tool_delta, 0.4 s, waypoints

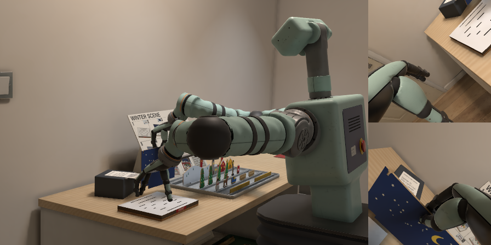R -78 338 1821, -6 100 3, -86 -7 50, 0, tips 13 34 104, 17 45 105, 3 46 105. L -67 384 1392, 0 100 0, 86 -1 -51, 81, tips 13 10 103, 18 -89 104, 3 -90 105. Base. Camera 508, 0 13 99, 100 -4 0

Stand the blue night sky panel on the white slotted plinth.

R591489500499500498501t503512495i500491497m500497498 L500500500
